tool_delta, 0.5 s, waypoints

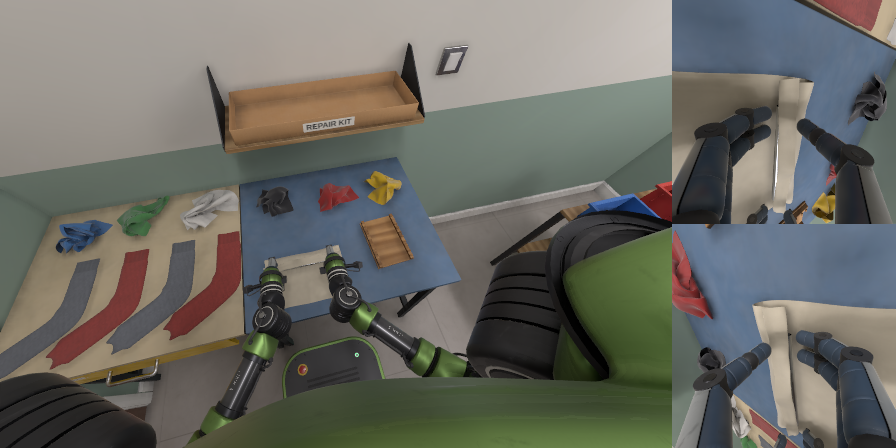R -19 785 337, -13 82 56, 18 58 -80, 27, tips 0 -23 145, 12 21 147, -12 22 146. L -201 784 293, -14 81 56, -18 -58 80, 28, tips 0 23 146, 12 -22 147, -12 -22 147. Base. Camera 1604, 0 85 53, 100 0 0

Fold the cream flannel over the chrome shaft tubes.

R500519487475501500503t500499500i500503500m500502500 L499480487525499500503t500501500i500497500m500497500 B500500500
